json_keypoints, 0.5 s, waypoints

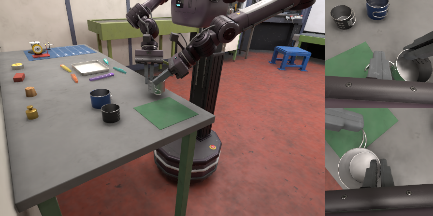R 508 234 65, 28 38 -88, 82 -58 0, 6. L 523 308 92, 62 -44 -65, -57 -82 0, 0. Camera 925 869 364, -53 -69 -48, -80 60 3
{"right": {"points": [475.0, 187.7, 171.0, 497.7, 241.3, 65.3, 519.0, 226.2, 65.4]}, "left": {"points": [448.2, 360.4, 169.6, 517.3, 299.5, 92.0, 528.8, 315.9, 92.0]}}

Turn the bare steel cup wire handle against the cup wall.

{"right": {"points": [475.4, 187.6, 171.0, 500.4, 239.7, 65.3, 517.0, 227.9, 65.4]}, "left": {"points": [464.9, 362.9, 146.6, 534.0, 301.0, 69.7, 545.6, 317.3, 69.7]}}
